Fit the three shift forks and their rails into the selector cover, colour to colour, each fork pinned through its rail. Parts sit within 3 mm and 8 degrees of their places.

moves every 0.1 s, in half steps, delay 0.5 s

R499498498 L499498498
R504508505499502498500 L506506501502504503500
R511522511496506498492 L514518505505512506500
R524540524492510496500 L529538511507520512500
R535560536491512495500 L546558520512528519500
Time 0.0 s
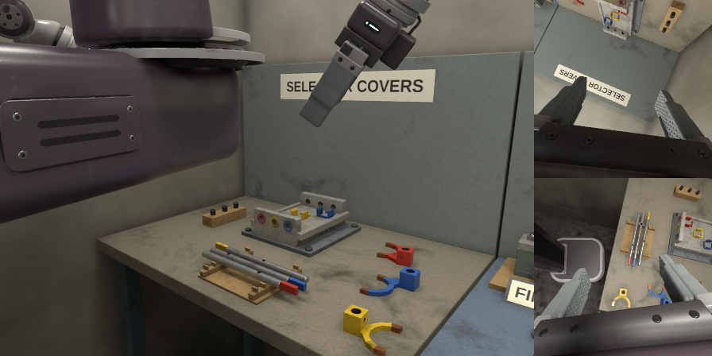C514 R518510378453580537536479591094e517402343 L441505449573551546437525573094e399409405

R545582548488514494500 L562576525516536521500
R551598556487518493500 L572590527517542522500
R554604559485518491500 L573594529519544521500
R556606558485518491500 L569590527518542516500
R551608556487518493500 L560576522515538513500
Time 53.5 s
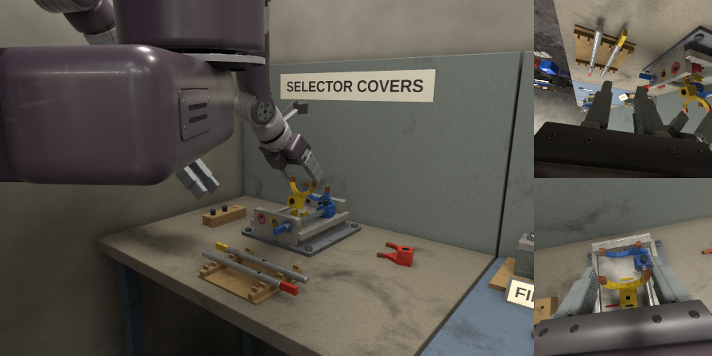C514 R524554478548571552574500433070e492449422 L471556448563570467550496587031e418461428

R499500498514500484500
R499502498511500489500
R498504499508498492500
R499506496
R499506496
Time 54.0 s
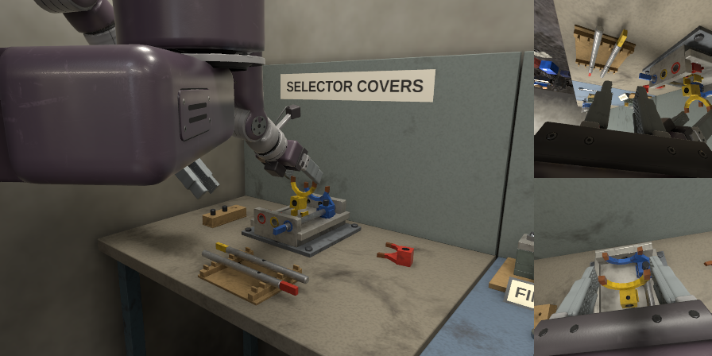C514 R524554479555557561575499434070e489454423 L471556448563570467550496587031e418461428

R499508498
R499510496
R499508496
R499506496
R499508496
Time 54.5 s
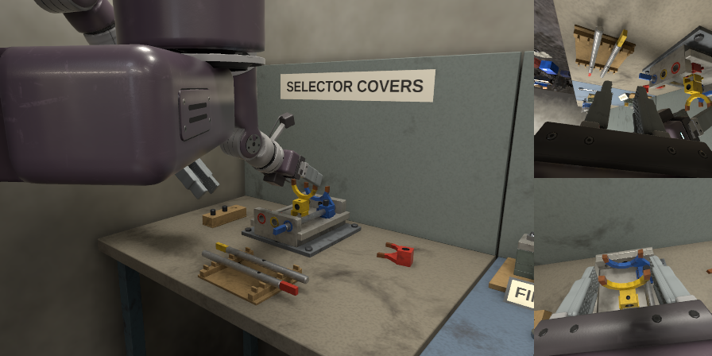C514 R524556479559547566575498434070e487462423 L471556448563570467550496587031e418461428

R499508498
R499510496
R499508496
hold
R499498498500500500500
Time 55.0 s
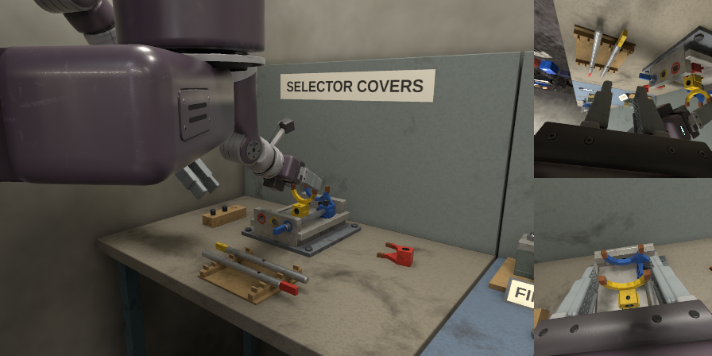C514 R524559479559547566575498434070e487464422 L470556448563570467550496587031e418461428

hold
hold
hold
hold
hold
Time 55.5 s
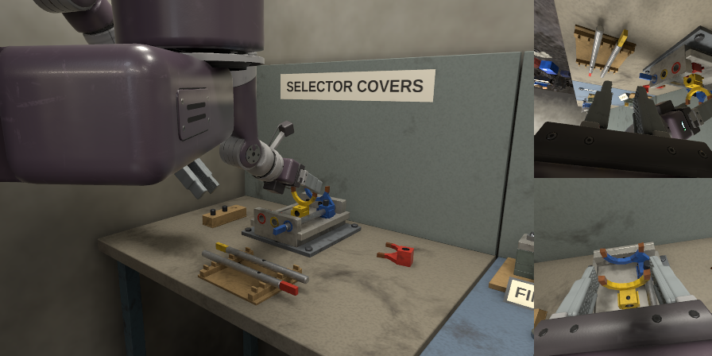C514 R524560479559546566575498434070e487467423 L470556448563570467550496587031e418461428

R499498498500500500516e499504490 L499512496501506504500e502502499
L501528496502512506500
L504548493500518508500
R499498498 L506562490501522512500
L505564488503520512500
R497494497 L507556488502516508500
R490482488 L507540490504510505500
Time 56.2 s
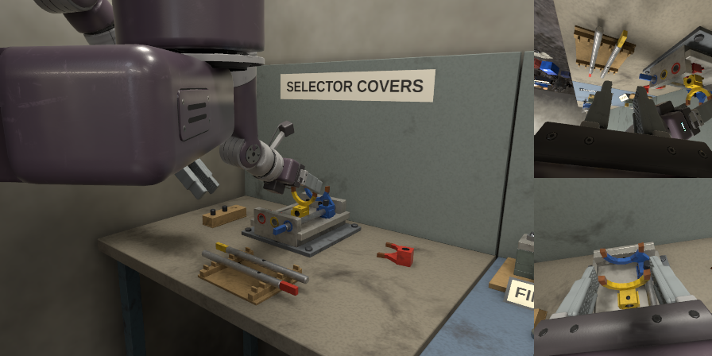C514 R524560479559547566575498434070e487467421 L470556448563570467550496587031e418461428

R486472479497502503500 L504526491503506503500
R485466463490504515500e498438478 L502512493
R491466444481508530500
R502472427475516544500 L499498498
R512480416473524553508
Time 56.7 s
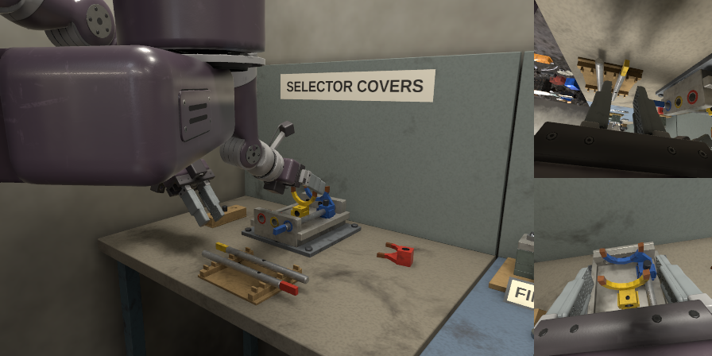C514 R524560479559547566575498434086e487467421 L472572446549576457565501576031e423478427

R520486414474530555500
R522490415476534556500
R523492417478538556500
R523492417480540555500
R522494421484540554500
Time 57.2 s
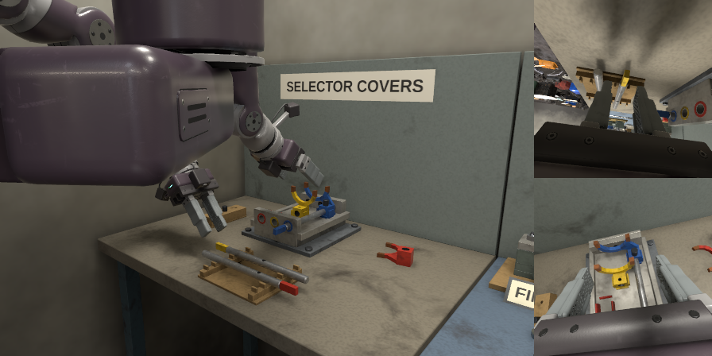C514 R522552468551565556571504430086e489449415 L473576445547577456567501574031e424482426

R521494428486540554500
R521494428488540553500
R521496426488542553500
R521496428490544553500
R521494432490544555500
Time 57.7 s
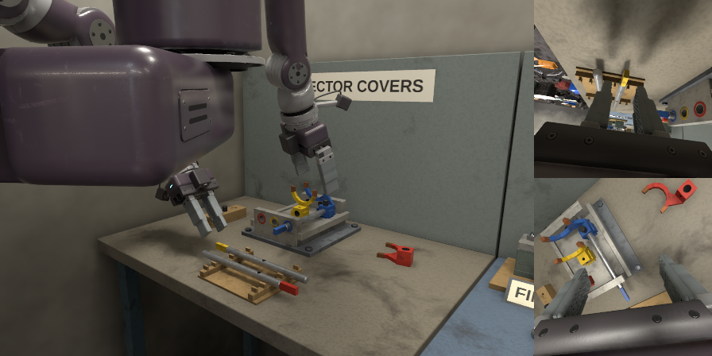C514 R527550446523593528540517410094e504432405 L473576445547577457567501574031e424483426

R522492436493542556500
R523492440496542553500
R523490442498542554500
R524490446501540556500
R525490449505536555500
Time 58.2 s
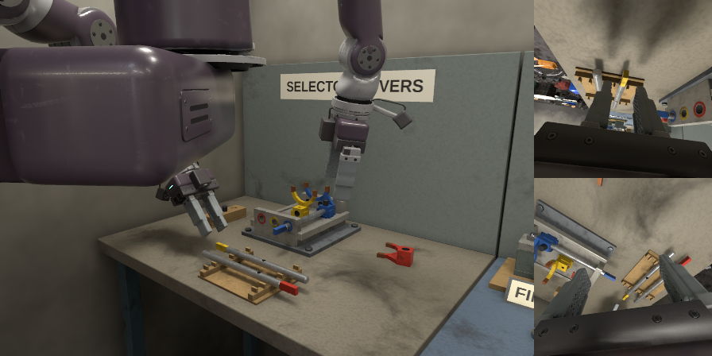C514 R534548427484597517494516401094e526428398 L473576445547577457567501574031e424482426

R523490454506530550500
R518490462507524542500
R512492470508518535500
R507492481507512525500
R503494489505506517500
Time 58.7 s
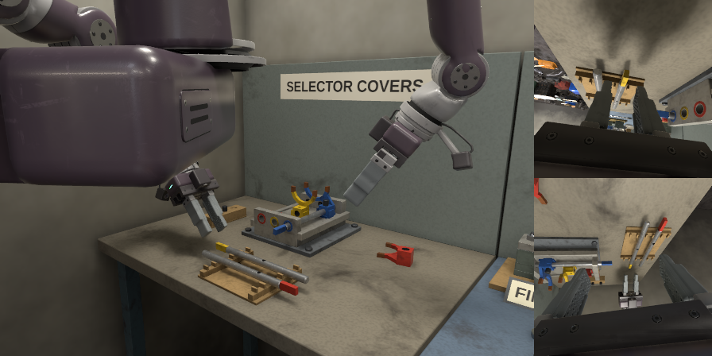C514 R540546411445579528453499412094e547438381 L473576445547577457567501574031e424482426

R500496494503502510500
hold
hold
hold
hold
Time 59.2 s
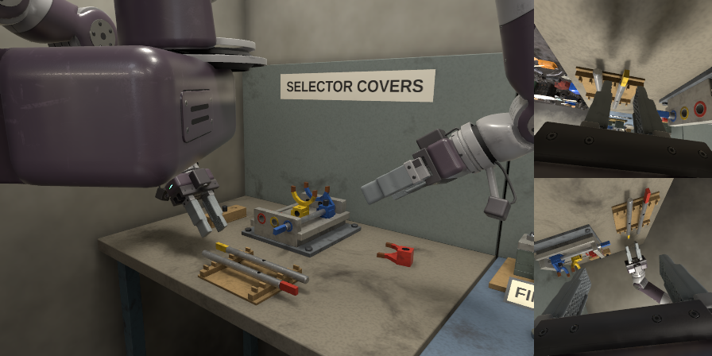C514 R545544402428553546439483423094e558451368 L473576445547577457567501574031e424483426

hold
R496498501
hold
R496498499
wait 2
L505510495499500498500
L510524491
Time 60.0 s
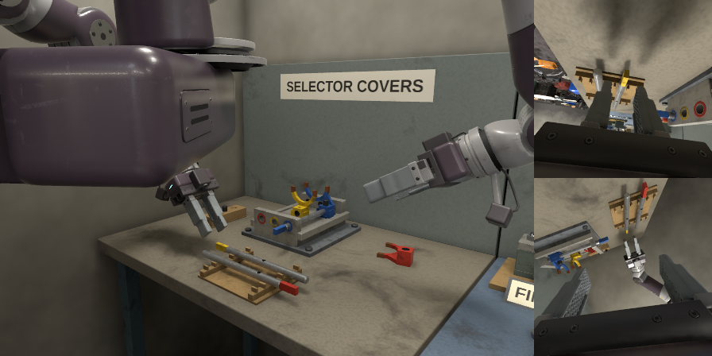C514 R545544401427549547439481423094e559454367 L473576445547577457567501574031e424483426

L511528489
L510524491
L507520490
L504516491
L503510495
L501506496502500499469
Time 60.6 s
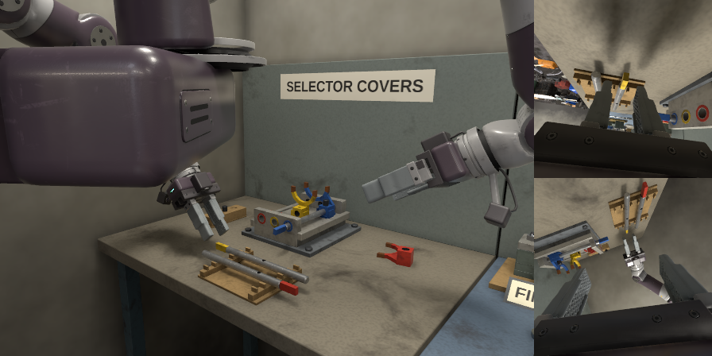C514 R545544401427549547439481423094e559454367 L474578444547577456567501574031e424486426

L501502496
hold
hold
L498498499
hold
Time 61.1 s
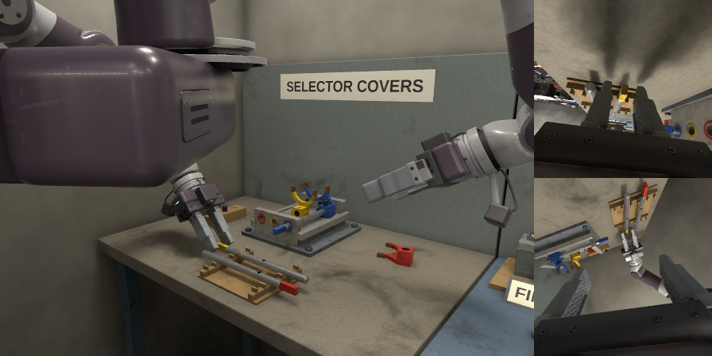C514 R545544401427549547439481423094e559454367 L477584443547577456567501574031e425492424

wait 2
L498496499
L498484499
L498468499
L493450496498494499500
L483436492497486497500
L474418482497472497500
L471404469498460499500
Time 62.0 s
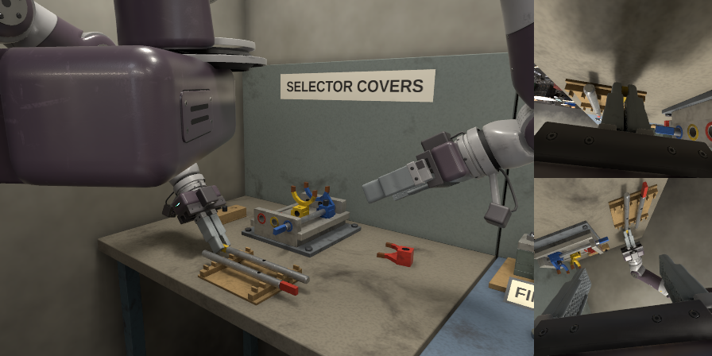C514 R545544401427549547439481423094e559454367 L477584442547577457567500574007e425492423

L469404455498450499500
L469416446497444497500
Re502502499 L470436444497438497500e480412443
L474458445498436499500
L479480448498436499500
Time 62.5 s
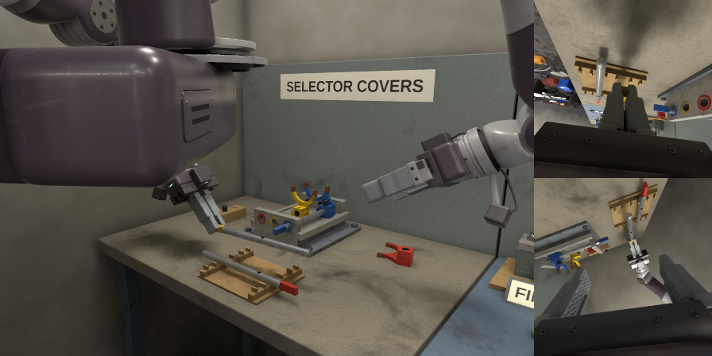C514 R545544401426549547439481423094e559454367 L474571441552577463558499582007e425471426

L482498451498436499500
L486520458498436499500
L490540463499434498500
L494560472501438498500
L501574481501446498500
